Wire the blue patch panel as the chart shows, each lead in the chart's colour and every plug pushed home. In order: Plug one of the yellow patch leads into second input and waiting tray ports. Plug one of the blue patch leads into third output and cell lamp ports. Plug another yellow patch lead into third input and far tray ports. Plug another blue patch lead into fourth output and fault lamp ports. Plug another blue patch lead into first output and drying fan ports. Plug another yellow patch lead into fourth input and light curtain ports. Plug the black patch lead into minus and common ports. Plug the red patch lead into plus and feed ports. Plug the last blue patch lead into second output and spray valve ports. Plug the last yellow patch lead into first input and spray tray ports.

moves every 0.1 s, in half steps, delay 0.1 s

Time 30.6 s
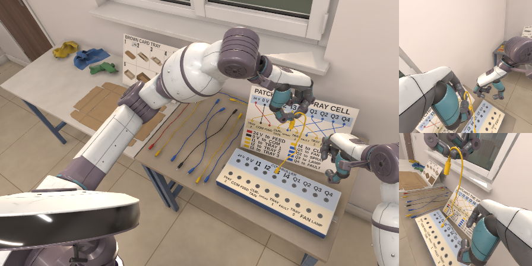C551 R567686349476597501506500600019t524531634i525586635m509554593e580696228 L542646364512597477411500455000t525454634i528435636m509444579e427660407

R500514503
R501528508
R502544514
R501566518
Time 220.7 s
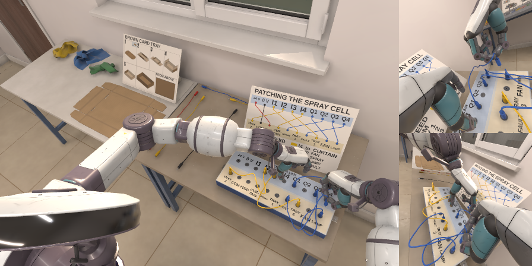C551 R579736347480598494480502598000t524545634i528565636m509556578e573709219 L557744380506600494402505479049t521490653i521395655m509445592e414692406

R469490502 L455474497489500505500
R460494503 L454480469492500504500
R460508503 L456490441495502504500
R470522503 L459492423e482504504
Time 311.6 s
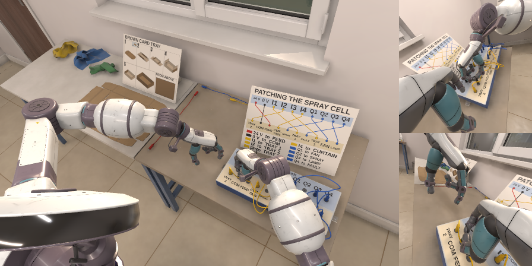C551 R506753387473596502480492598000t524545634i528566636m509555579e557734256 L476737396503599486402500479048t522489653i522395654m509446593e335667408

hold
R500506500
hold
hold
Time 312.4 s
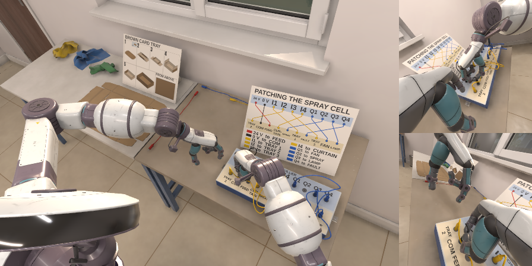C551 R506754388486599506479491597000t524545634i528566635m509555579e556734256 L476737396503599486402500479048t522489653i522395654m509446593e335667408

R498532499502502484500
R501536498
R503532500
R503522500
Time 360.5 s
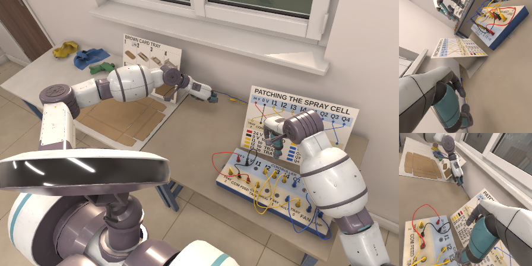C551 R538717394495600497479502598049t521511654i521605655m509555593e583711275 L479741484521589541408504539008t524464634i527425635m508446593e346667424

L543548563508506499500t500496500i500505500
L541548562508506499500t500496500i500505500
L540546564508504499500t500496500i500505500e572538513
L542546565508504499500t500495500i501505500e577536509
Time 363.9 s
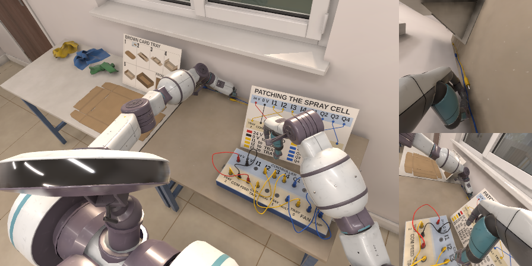C551 R538717394495600497479502598049t521511654i521605655m509555593e583711275 L506772525527583549412500548000t524452633i528436634m508446582e412694425

hold
L495510496m500499499
L493510492e474500506
L489508487e457500508
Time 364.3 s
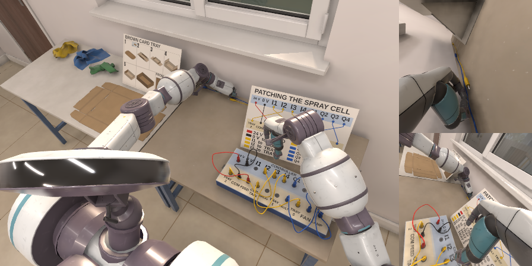C551 R538717394495600497479502598049t521511654i521605655m509555593e583711274 L506772525527583549412500547000t524452633i528436634m508444579e412694425

L485506479e442502508
L478504472e428502507
L476504465e425500505
L475504462e426500503
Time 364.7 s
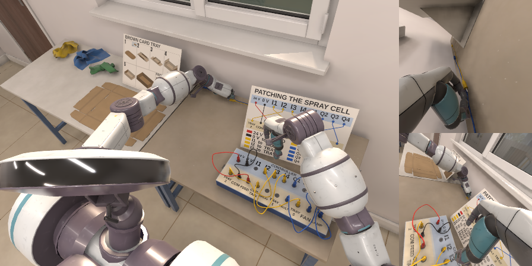C551 R538717394495600497479502598049t521511654i521605655m509555593e583711275 L502772521526583549412499547000t524452633i528436634m508444579e401693427

L475504460e430498501
L474504461e434498499
L474504461e438494500
L475502460
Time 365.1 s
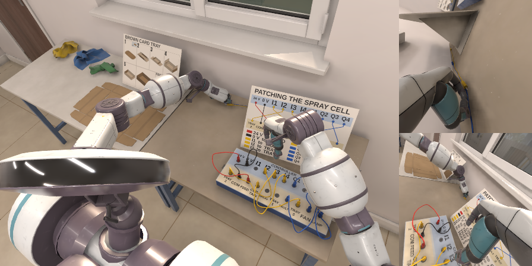C551 R538717394495600497479502598049t521511654i521605655m509555593e583711275 L497772511526583550412500547000t524452633i528436634m508444579e383692427

L477498464
L483486473
L489470485
L496454495
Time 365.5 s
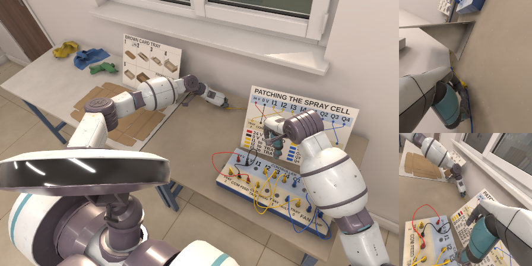C551 R538717394495600497479502598049t521511654i521605655m509555593e583711275 L493770506526583549412500547000t524452633i528436635m508444579e375690427

L502452501e492472507
L503462502e498476506
L502474504i500503499e499484504
L500490503t501499499i500501500m500501501
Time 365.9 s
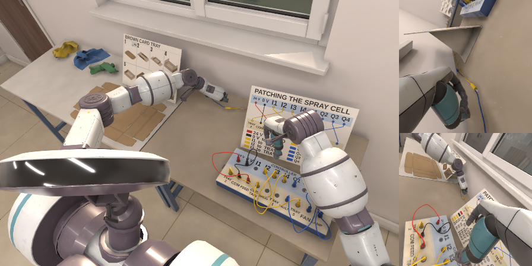C551 R538717394495600497479502598049t521511654i521605655m509555593e583711275 L493761506526583549412500548000t524452633i528436635m508444579e372685428

Li500500499m500501503
L500498500t500499499i500500499m500501504
Lt500499499m500500504
Li500501500m500500503
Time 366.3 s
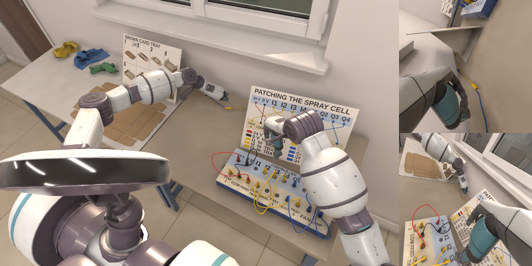C551 R538717394495600497479502598049t521511654i521605655m509555593e583711275 L493760506526583549412500548000t524452633i528435635m508445582e372684428

hold
hold
L502500501498496499500t500500499i500499500m500500501
L502500501496492499500t500504500i499493500m500501504
L502498501493484500500t500509500i498487500m500500506
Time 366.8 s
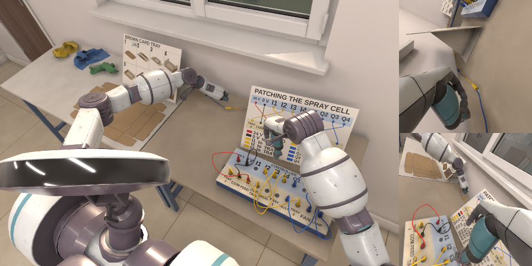C551 R538717394495600497479502598049t521511654i521605655m509555593e583711275 L493760506526583549411501546000t524453633i528434635m508445585e372684429

L502496501491478499500t500510501i498487501m500500507
L500496500490472500500m500500504
L502494501488468499500m500500502e501462508
L503494502487466498500
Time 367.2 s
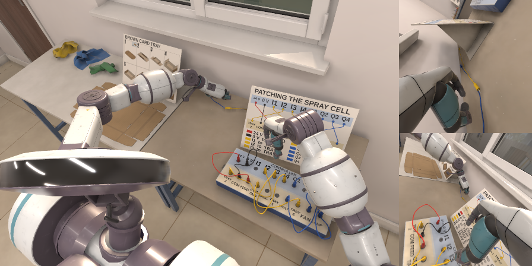C551 R538717394495600497479502598049t521511654i521605655m509555593e583711275 L493760506519586547405503532008t524462633i526421636m508446592e372680429

L502494501487464498500
L502496501486464499500
L502494504486466499500
L502496504487466498500e517460507
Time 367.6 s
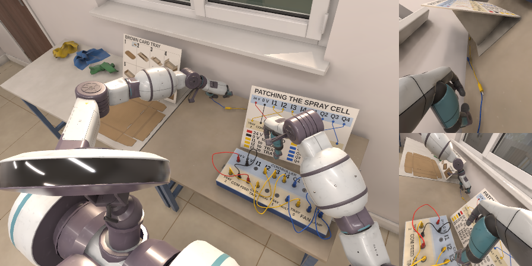C551 R538717394495600497479502598049t521511654i521605655m509555593e583711275 L493759507508591541400506506010t524463633i526420636m509446593e373672431

L500496503487464498500
L500494503487464498500
L500494503486466499500
L502494504486466499500
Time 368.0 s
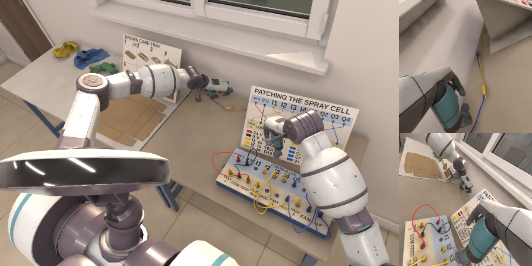C551 R538717394495600497479502598049t521511654i521605655m509555593e583711275 L493758507499595531403507476010t524463633i526420636m509446593e378664433

L502496504486464499500e516490502
L499496504487464498500
L499494504487466498500
L500496503488470499500e516492502
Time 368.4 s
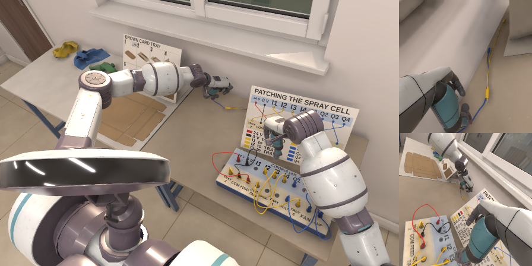C551 R538717394495600497479502598049t521511654i521605655m509555593e583711275 L493757507494598521411504454010t524463633i526420636m509446593e380663433

L500498503490474500500
L500498503493482500500
L499498502496488499500
hold
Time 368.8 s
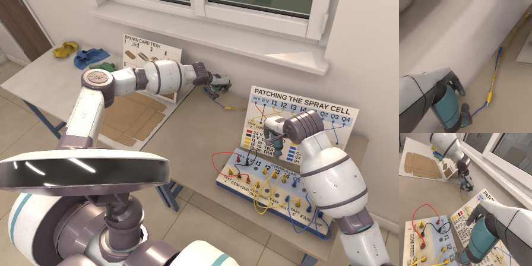C551 R538717394495600497479502598049t521511654i521605655m509555593e583711275 L493757508492599512422501438010t524463633i526420636m509446593e383662433

L500500500
hold
hold
hold
Rt500501499i500498498 L498512499
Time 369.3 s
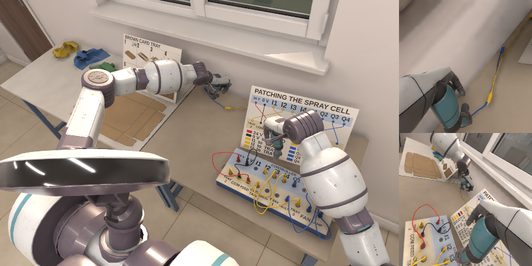C551 R538717394495600497479502598049t521511654i521605655m509555593e583711275 L492757508491599511423500436010t524463633i526420636m509446593e383662433

Rt500504495i500494492 L497526498
Rt501508488i501492487 L495544496
Rt503510482i503492484 L497552498e513520499
Rt502508485i503492488 L496556495e511522498
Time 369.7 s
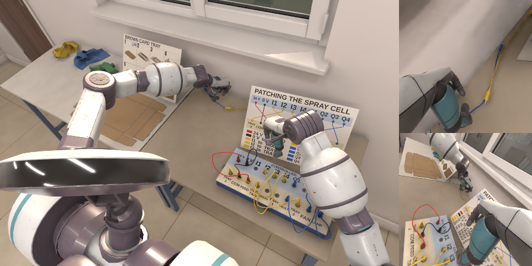C551 R538717394495600497479502598037t522518645i523596644m509555593e583711275 L492763507491599511423500436010t524463633i526420636m509446593e384666433

Rt501508492i502491494 L498546496
Ri501496498 L498536499500498500500
Rt500503499i500497500 L500524500
L500516500
